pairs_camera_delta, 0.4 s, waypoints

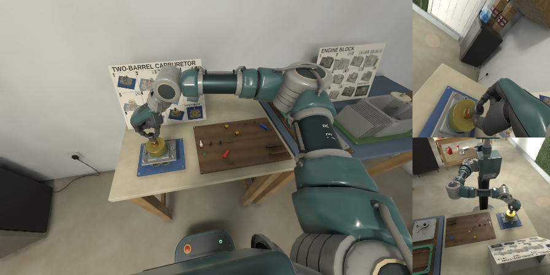R -202 -10 500, -1 60 80, -100 -1 -1, 10, tips 16 29 124, 15 63 125, 6 45 63, -10 43 56, -22 42 51. Base. Head -10 52. Camera 546, 0 -61 -79

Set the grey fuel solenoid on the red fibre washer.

position x=+0 y=+2 z=+2 grip=-10 thumb thumb_x=+1 thumb_y=+12 thumb_z=-4 index index_x=+2 index_y=-12 index_z=-4 middle middle_x=+0 middle_y=+0 middle_z=+0 ring ring_x=+0 ring_y=-1 ring_z=+1 little little_x=+1 little_y=+0 little_z=+1 | base forward=+0 left=+0 turn_left=+0.0 | head pan=+0.5 tilt=-0.1
